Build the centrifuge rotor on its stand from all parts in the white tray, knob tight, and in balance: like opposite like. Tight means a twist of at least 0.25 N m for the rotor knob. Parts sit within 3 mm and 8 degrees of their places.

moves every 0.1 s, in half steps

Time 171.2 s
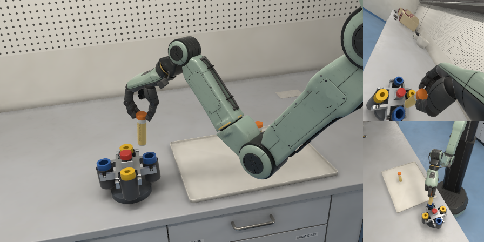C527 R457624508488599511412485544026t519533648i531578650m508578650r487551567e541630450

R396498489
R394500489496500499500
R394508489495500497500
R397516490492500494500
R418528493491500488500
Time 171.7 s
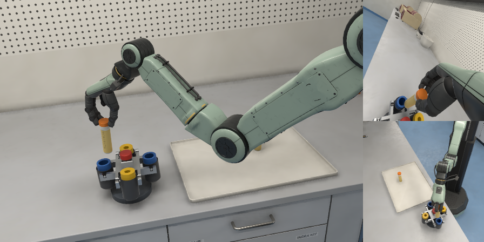C527 R431626505493600505411491545026t519533648i531578650m508578650r487551567e523618452

R450534498490500486500
R478526501493500489500
R494510501
hold
hold
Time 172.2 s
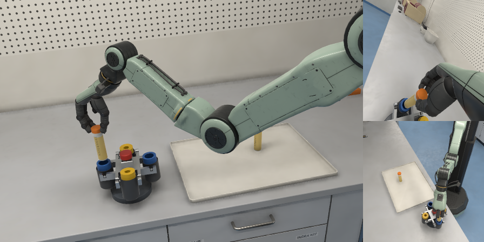C527 R424631504501600500411501545026t519533648i531578650m508578650r487551567e517611453

hold
hold
hold
hold
R502512500
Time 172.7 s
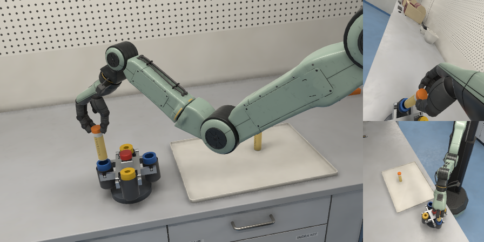C527 R424631504500600500411500545026t519533648i531578650m508578650r487551567e517612453

R502526500499502502500
R502534500
R500536500500500500500
R500546500
R500554498
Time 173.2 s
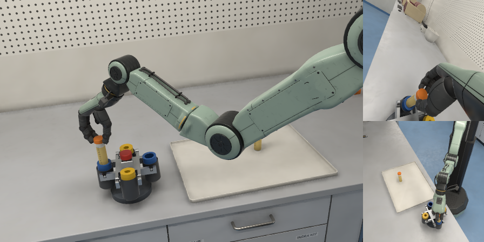C527 R424642504500600500411500546026t519533648i531578650m508578650r487551567e520615452

R500556498
R500552500
R500538500
R500526500
R500512500
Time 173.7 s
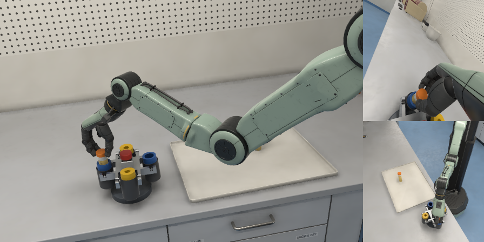C527 R424653504500600500411500546026t519533648i531578650m508578650r487551567e523618450

hold
hold
R502500500
Rt501516496i499491498m500493498r500501500
Rt501507499i499496499m500497499
